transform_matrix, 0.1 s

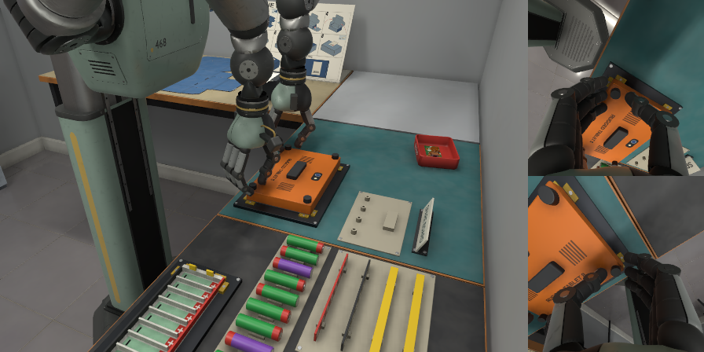R 357 -102 55, -2 -2 -100, -54 -84 2, 25, tips 0 -22 145, 23 20 146, 0 20 146, -23 20 146. L 358 97 56, -3 -1 -100, 89 45 -3, 25, tips 0 23 145, 23 -20 146, 0 -20 147, -23 -20 147. Base. Camera 669 -722 467, -36 79 -50, 91 41 -1
right matrix: 0.843 -0.537 -0.017 0.357 -0.537 -0.843 -0.016 -0.102 -0.005 0.023 -1.000 0.055; gripper: 0.025; thumb: 0.000 -0.022 0.145; index: 0.023 0.020 0.146; middle: 0.000 0.020 0.146; ring: -0.023 0.020 0.146
left matrix: -0.453 0.891 -0.033 0.358 0.892 0.453 -0.013 0.097 0.003 -0.035 -0.999 0.056; gripper: 0.025; thumb: 0.000 0.023 0.145; index: 0.023 -0.020 0.146; middle: 0.000 -0.020 0.147; ring: -0.023 -0.020 0.147
base: 0.000 0.000 0.000

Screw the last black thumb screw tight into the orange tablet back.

right matrix: 0.999 -0.052 -0.002 0.356 -0.052 -0.998 -0.018 -0.101 -0.001 0.018 -1.000 0.055; gripper: 0.024; middle: 0.000 0.021 0.147
left matrix: -0.833 0.552 -0.023 0.357 0.553 0.833 -0.022 0.097 0.007 -0.031 -0.999 0.056; thumb: 0.000 0.022 0.145; ring: -0.023 -0.020 0.146
